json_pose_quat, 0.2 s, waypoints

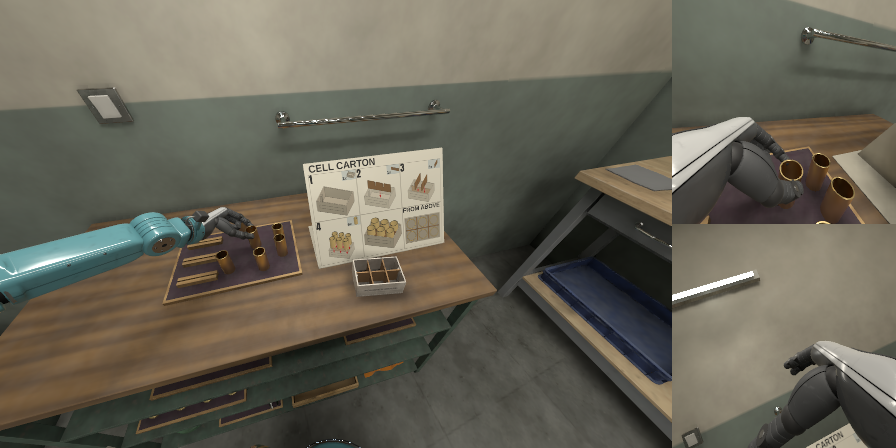R 427 3 592, 34 90 -26, 91 -25 34, 96, tips 15 -12 123, 21 106 124, 4 106 125. L 578 323 103, 29 -67 -69, -91 -41 0, 15, tips 15 -25 124, 15 -67 125, 7 -44 71. Base. Camera 153 12 545, 73 10 -67, 14 -99 0
{"right": {"position": [0.427, 0.003, 0.592], "rotation": [0.249, -0.563, -0.560, -0.554], "gripper": 0.096, "thumb": [0.015, -0.012, 0.123], "index": [0.021, 0.106, 0.124], "middle": [0.004, 0.106, 0.125]}, "left": {"position": [0.578, 0.323, 0.103], "rotation": [0.218, 0.770, -0.500, 0.331], "gripper": 0.015, "thumb": [0.015, -0.025, 0.124], "index": [0.015, -0.067, 0.125], "middle": [0.007, -0.044, 0.071]}, "base": [0.000, 0.000, 0.000]}

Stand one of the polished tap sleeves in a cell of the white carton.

{"right": {"position": [0.426, 0.003, 0.592]}, "left": {"position": [0.574, 0.305, 0.150], "rotation": [0.210, 0.777, -0.487, 0.338], "gripper": 0.001, "thumb": [0.017, -0.039, 0.121], "index": [0.017, -0.054, 0.122], "middle": [0.007, -0.044, 0.069]}}
